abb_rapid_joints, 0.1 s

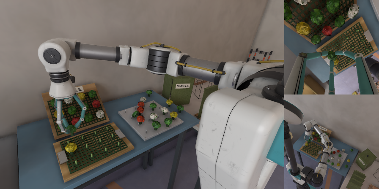R joints 92 -11 -82 57 -96 96 42, 523 238 920, -1 -1 -100, -91 -42 1, 29, tips 0 -20 198, 17 10 198, -20 12 198. Torso joints 303. Base. Camera -32 310 1345, 71 -53 -47, -57 -82 6
MoveAbsJ [92.0,-10.7,-82.0,56.8,-96.4,96.4,42.3], vmax, fine, tool0;
g_MoveTo 29.3;
Set_thumb [0.0,-20.0,198.4];
Set_index [17.5,10.4,198.3];
Set_middle [-19.6,11.6,198.5];
Set_torso [302.7];
Set_base [0.0,0.0,0.0];

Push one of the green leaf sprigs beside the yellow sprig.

MoveAbsJ [90.8,-13.7,-82.9,52.4,-97.6,94.2,40.9], vmax, fine, tool0;
g_MoveTo 14.3;
Set_thumb [0.0,-12.1,196.8];
Set_index [6.6,5.1,194.8];
Set_middle [-9.5,5.0,195.5];
Set_base [-0.1,0.1,0.0];
